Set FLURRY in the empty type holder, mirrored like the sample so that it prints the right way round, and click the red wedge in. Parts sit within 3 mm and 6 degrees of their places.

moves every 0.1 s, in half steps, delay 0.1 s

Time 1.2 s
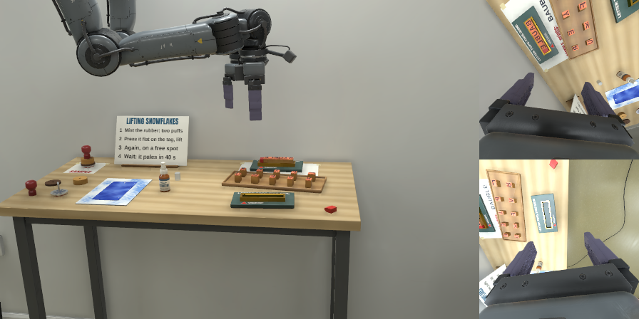C516 R508562559501600501499501400094e421520544 L500572648501600500424500435094e410524654

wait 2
Re498502492
hold
Re495502486
hold
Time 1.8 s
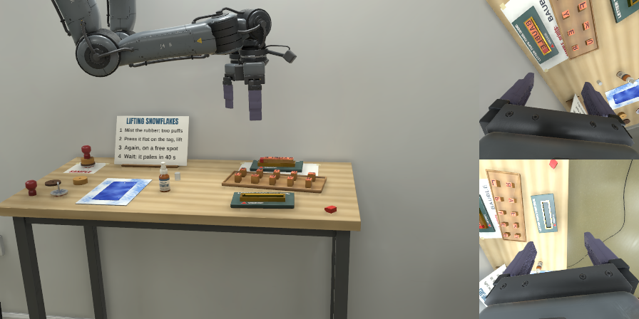C516 R508562559501600501499501400094e420520543 L500572648501600500424500435094e410524654

hold
hold
B500499498
B500494487
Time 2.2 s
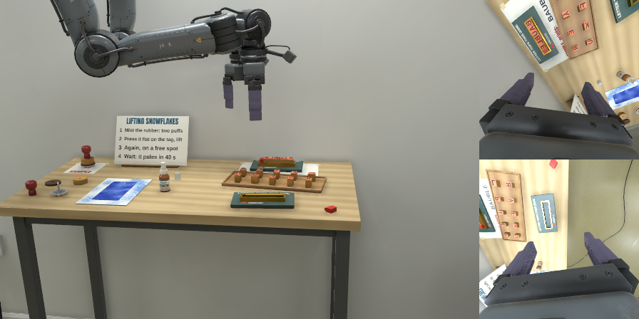C516 R508562558501600501499501400094e420520541 L500572647501600500424500435094e410523654

B500487469
B500481453
B501476443
B501475441
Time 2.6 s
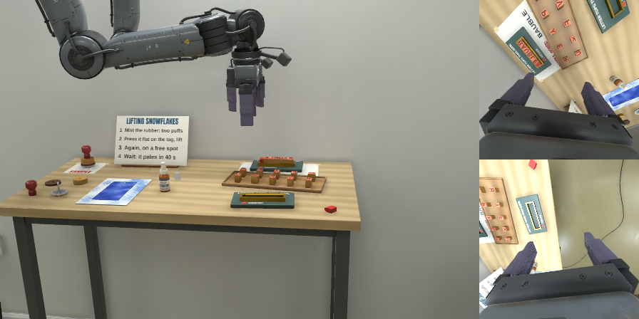C516 R501562537501600501486501401094e411520531 L505572626500600500416500446094e416523644

B501477446
B501482458
B501490474
B501496488
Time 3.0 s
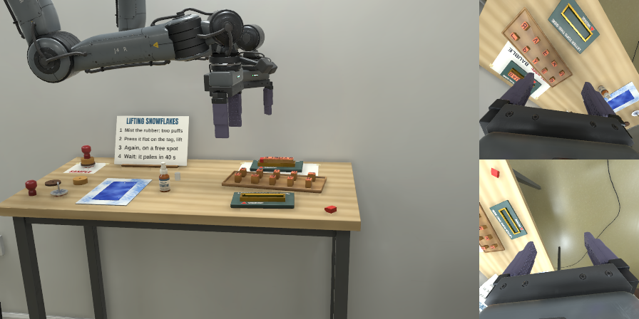C516 R491562516501600501473501404094e403520523 L507572604500600500410500457094e421523635

B502495486
B504488470
B507481453
B508477443
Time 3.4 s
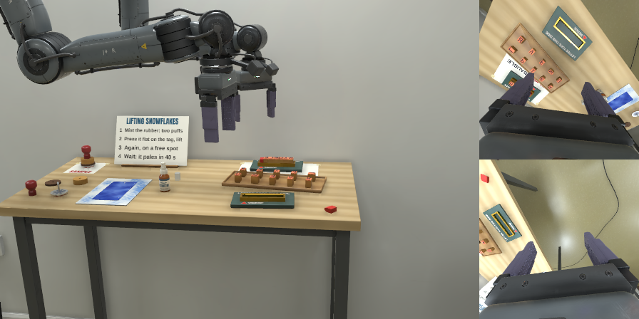C516 R486562506501600501467501406094e399520519 L508572592500600500407500463094e424523629

B508476441
B507478447
B505483459
B503491477
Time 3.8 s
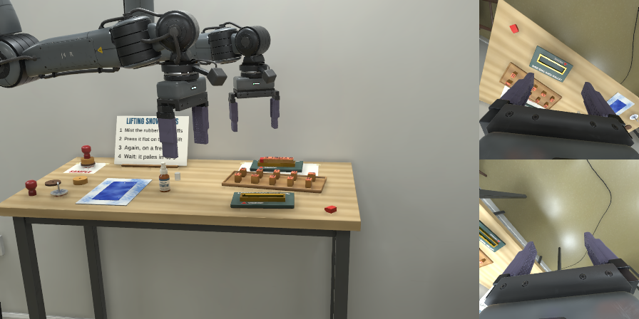C516 R470562478501600500450501413094e385520507 L507572559500600499402500481094e431523610

B502496489
B504495484
B508489468
B512483451
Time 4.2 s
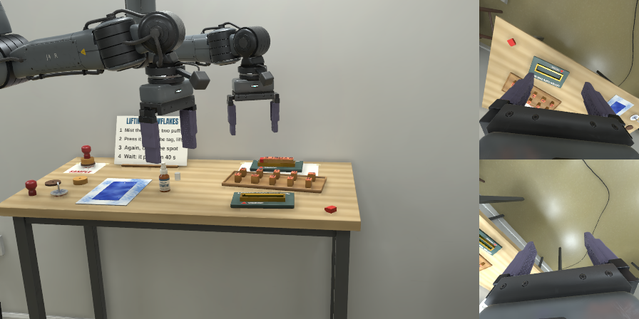C516 R464562470501600500445501417094e381520503 L506572549500600500401500487094e434523604

B514479442
B514478441
B512481449
B509486462
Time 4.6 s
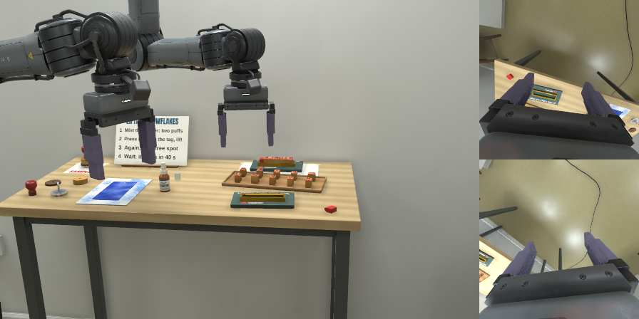C516 R445562448501600500431501428094e369520495 L500572518500600499400500505094e439523585

B504493480
hold
hold
hold
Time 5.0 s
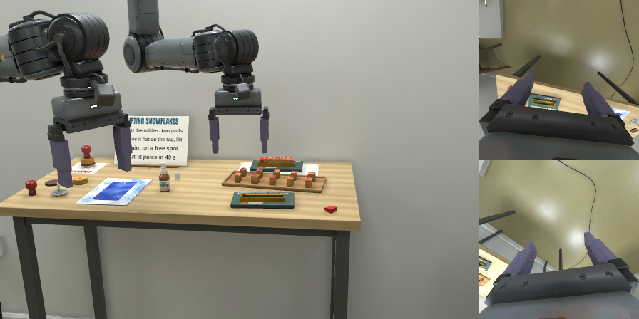C516 R441562444501600500429501430094e366520494 L498572513500600500400500508094e439523581

hold
hold
hold
L502502504500502500500
L509512516502508496500
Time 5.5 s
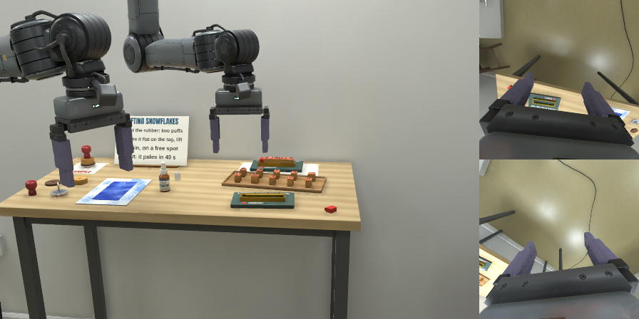C516 R441562444501600500429501430094e366520494 L498572513500600499400500509094e439523581

L520528539502516492500
L533544567504528488500
L542558592507540484500
L549562616509552480500
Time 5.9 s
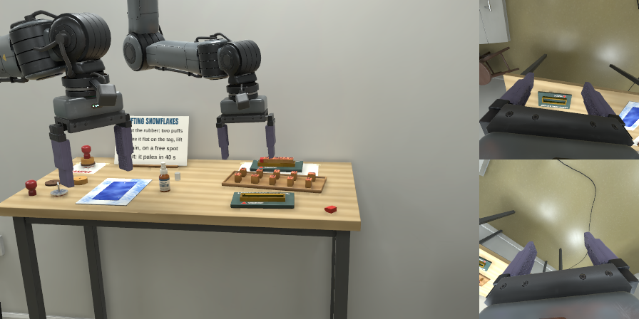C516 R441562444501600500429501430094e366520494 L505581527509600502405508529094e438522591

L549560636511562480500
L548556652513570479500
L544544658515576481500e486456601
L536530661517582483500e486448597
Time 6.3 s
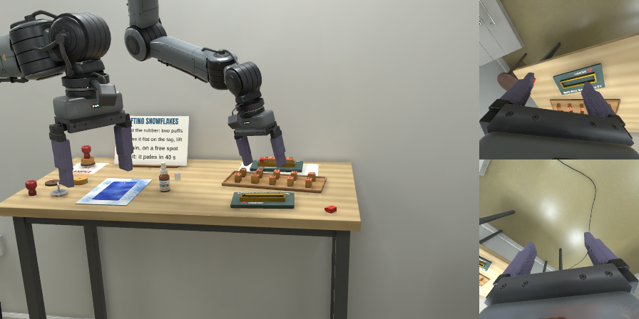C516 R441562444501600500429501430094e366520494 L514593555524597503429516569094e435517607

L528516655517582485500e488442595
L522502643518580487500e494438588
L513490628516576491500e497436576
L506482608514568493500e499438564
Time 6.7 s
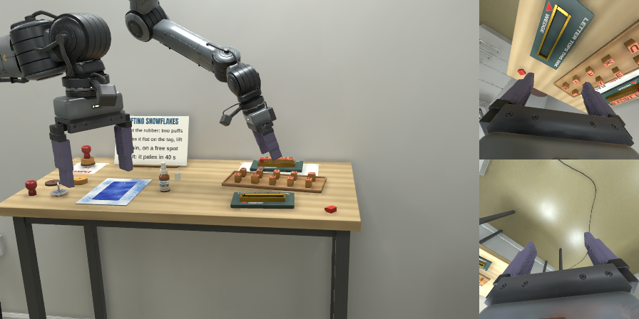C516 R441562444501600500429501430094e366520494 L520595592534594496492507599094e433501632

L504480588510556494500e500446552
L501482566508544496500e502458538
L500484544506530498500e503470526
L499492522502516500500e503484514
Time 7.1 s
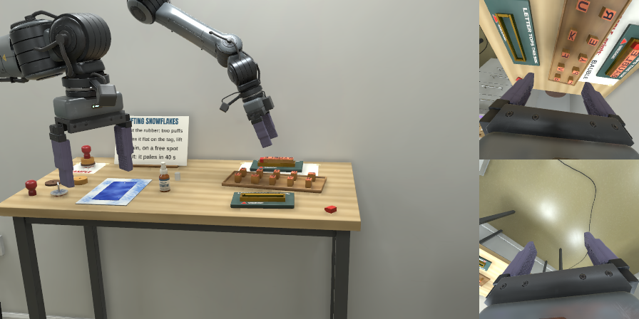C516 R441562444501600500429501430094e366520494 L520590607535593490527500596094e433491641

L500498506
hold
L500500498
hold
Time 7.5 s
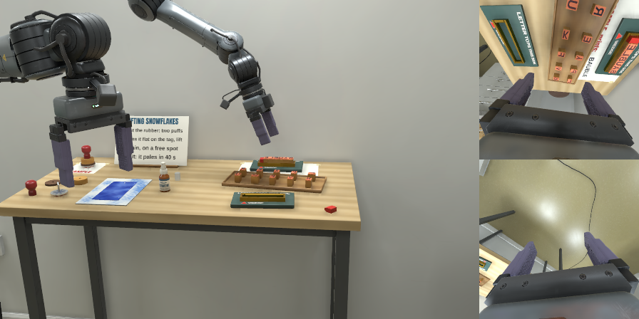C516 R441562444501600500429501430094e366520494 L520590608535593489530500596094e433490642

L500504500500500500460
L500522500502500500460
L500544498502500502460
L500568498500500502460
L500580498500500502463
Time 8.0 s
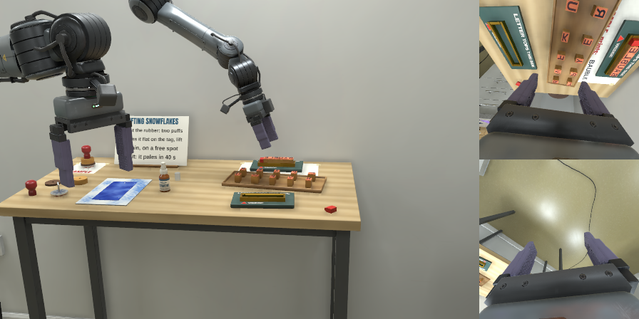C516 R441562444501600500429501430094e366520494 L520597608534594489530500595065e436495639

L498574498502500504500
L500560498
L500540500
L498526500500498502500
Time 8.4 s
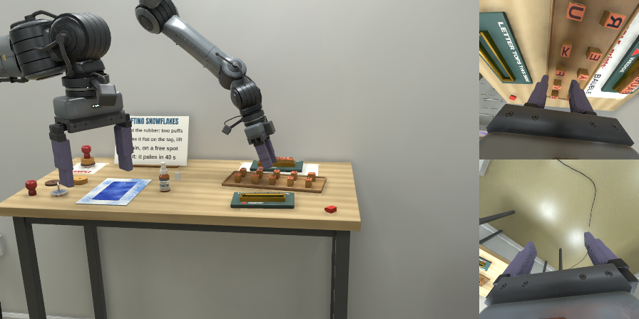C516 R441562444501600500429501430094e366520494 L520611607532594490530500595036e440500634

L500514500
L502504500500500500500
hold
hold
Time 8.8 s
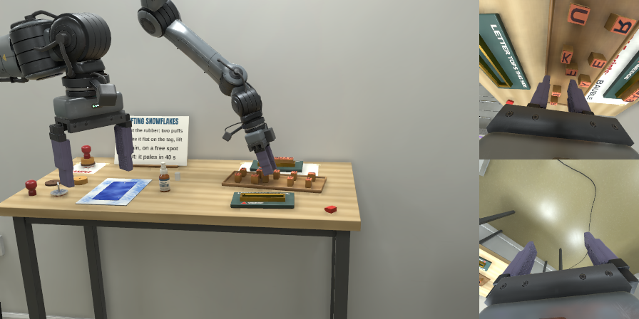C516 R441562444501600500429501430094e366520494 L520615607531594490529500596036e441502632

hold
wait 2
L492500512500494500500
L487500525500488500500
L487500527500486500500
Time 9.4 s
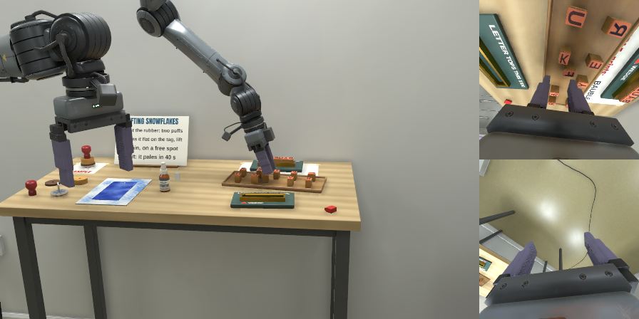C516 R441562444501600500429501430094e366520494 L519615609532594491526500597036e440501632

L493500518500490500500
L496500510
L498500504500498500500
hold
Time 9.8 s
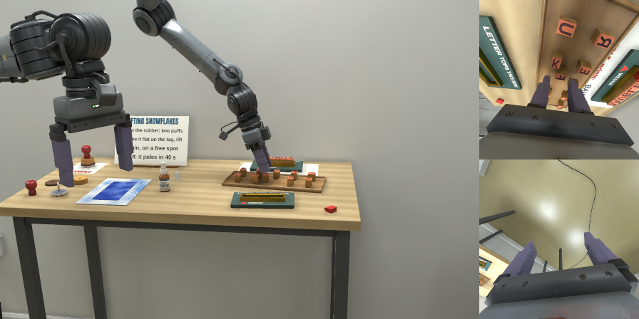C516 R441562444501600500429501430094e366520494 L517615613532594493520500598036e437501633

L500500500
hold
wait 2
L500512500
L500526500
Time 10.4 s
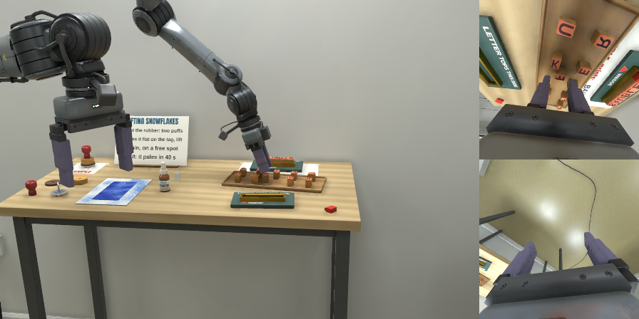C516 R441562444501600500429501430094e366520494 L517616613532594493520500598036e438501632

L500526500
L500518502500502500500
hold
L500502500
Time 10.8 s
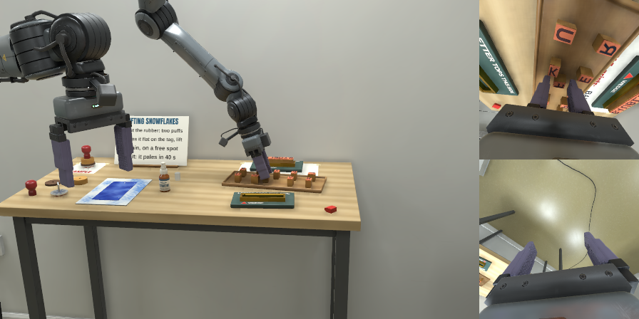C516 R441562444501600500429501430094e366520494 L517620613532594493521500598036e439503630

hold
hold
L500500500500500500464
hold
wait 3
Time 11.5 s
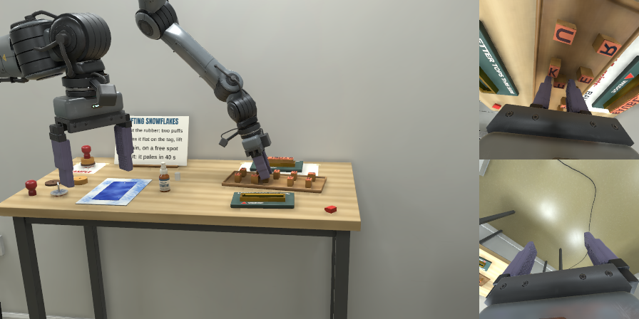C516 R441562444501600500429501430094e366520494 L517620613532594493521500598021e440503630

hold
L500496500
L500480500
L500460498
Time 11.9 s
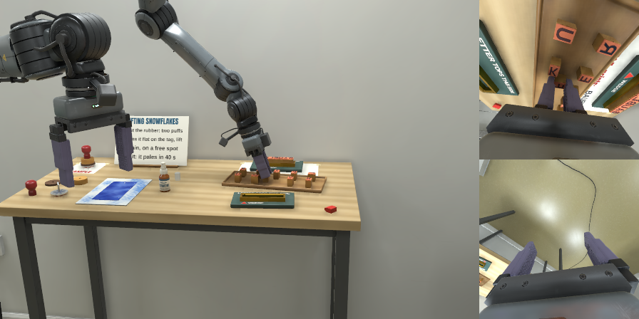C516 R441562444501600500429501430094e366520494 L517618613532594493521500598021e439502631

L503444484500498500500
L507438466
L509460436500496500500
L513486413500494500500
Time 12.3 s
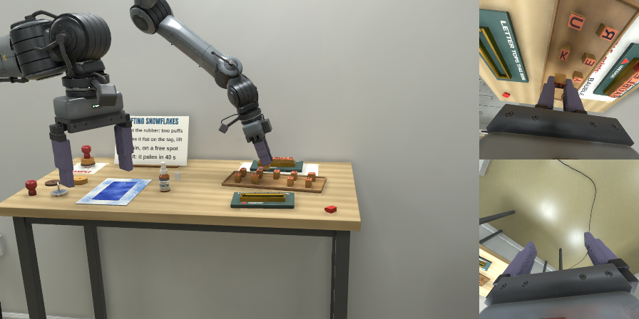C516 R441562444501600500429501430094e366520494 L519607606532594494519500598021e435500633

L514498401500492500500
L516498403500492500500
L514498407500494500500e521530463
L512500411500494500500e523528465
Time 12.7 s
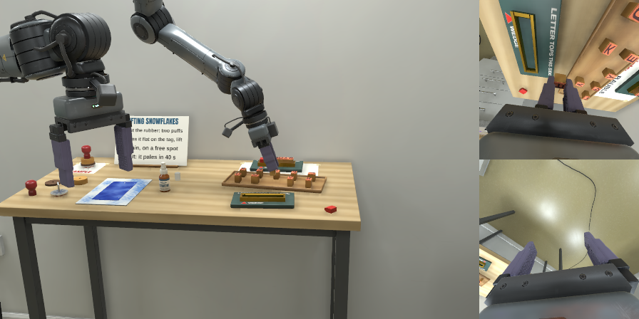C516 R441562444501600500429501430094e366520494 L522606584532595496513500599021e438507625

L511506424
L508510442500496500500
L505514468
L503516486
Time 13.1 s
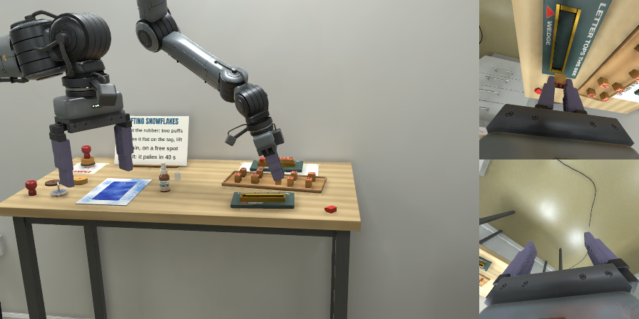C516 R441562444501600500429501430094e366520494 L524608571533594497510500599021e441512619

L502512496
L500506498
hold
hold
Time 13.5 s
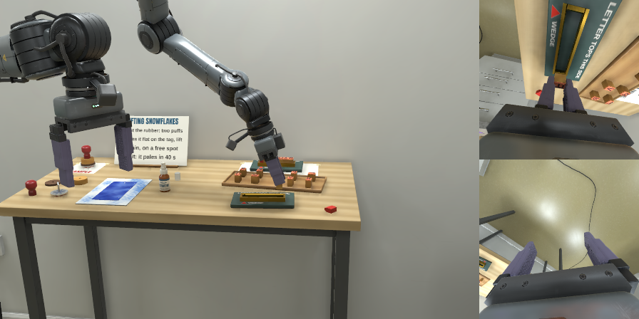C516 R441562444501600500429501430094e366520494 L524610570533594497510500599021e443513617

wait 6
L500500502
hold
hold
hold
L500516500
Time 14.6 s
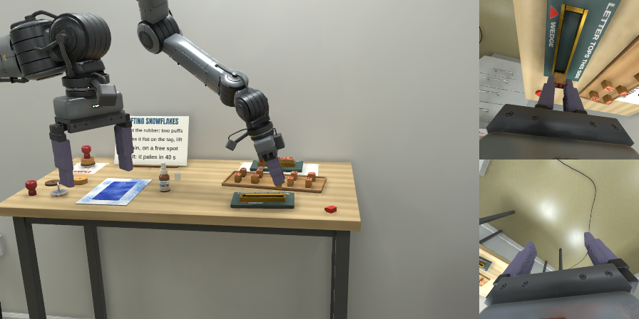C516 R441562444501600500429501430094e366520494 L524610571533594497510500599021e443513617

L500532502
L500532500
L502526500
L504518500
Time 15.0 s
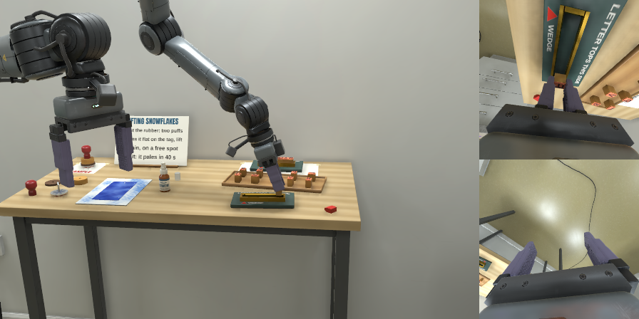C516 R441562444501600500429501430094e366520494 L524616571533594497510500599021e445514615

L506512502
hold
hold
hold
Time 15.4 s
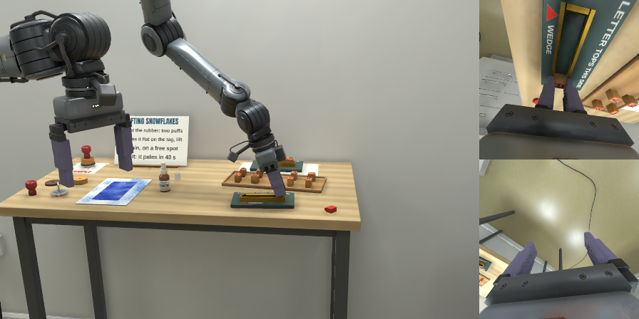C516 R441562444501600500429501430094e366520494 L525618571532595497510500599021e446514614

L502500502500500500515
hold
hold
hold
hold
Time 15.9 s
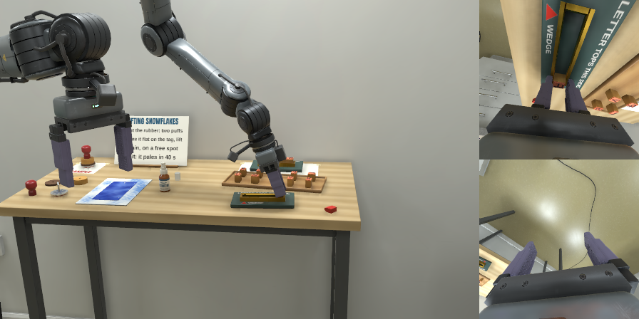C516 R441562444501600500429501430094e366520494 L525618571532595497510500599034e446514614

hold
L500488498
L500466500
L509456514500486502500
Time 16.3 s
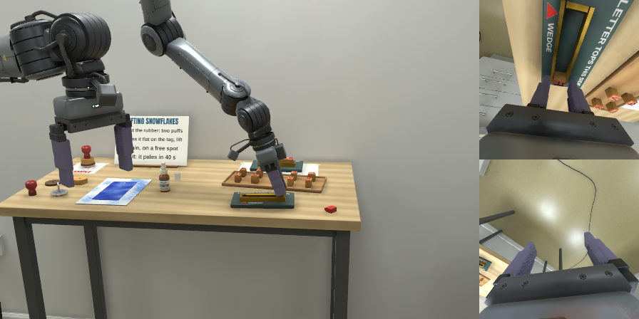C516 R441562444501600500429501430094e366520494 L525615571533594496510500599036e444514615

L524456539498462506500
L538466559498442508500
L549488574500426508500
L553504580502418506500
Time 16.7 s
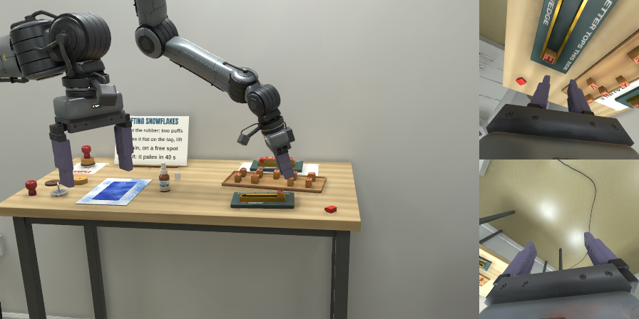C516 R441562444501600500429501430094e366520494 L533608583527596508469500595036e443517609

L553508582504418502500
L553506582506418500500e557508466
L555506582508418496500
L551508574510428492500
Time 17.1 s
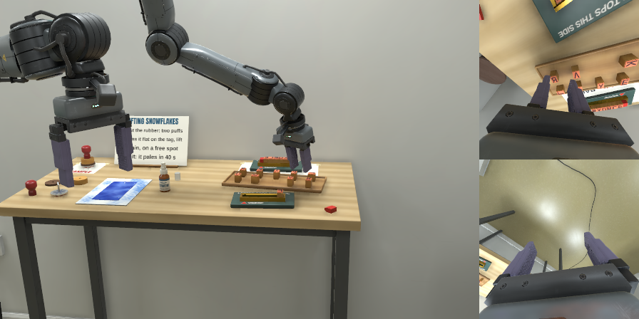C516 R441562444501600500429501430094e366520494 L544610601516596525419498558036e455519600

L540512560510440492500
L528516543508458494500
L517518523506480496500
L504518508504494498500
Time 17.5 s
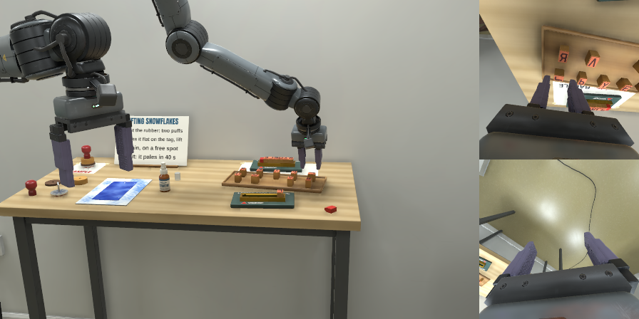C516 R441562444501600500429501430094e366520494 L551613611510594534404500529036e466518596

L502510502502498498500
hold
L500500500
hold
hold
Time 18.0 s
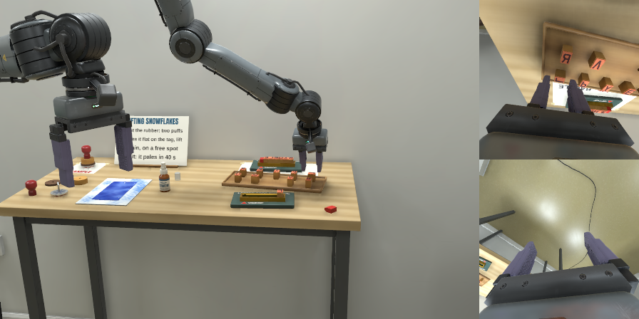C516 R441562444501600500429501430094e366520494 L551615611510593535404500528036e467518596

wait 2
L500514500
L498526500500502500500
L498524500
L500518500500502500500
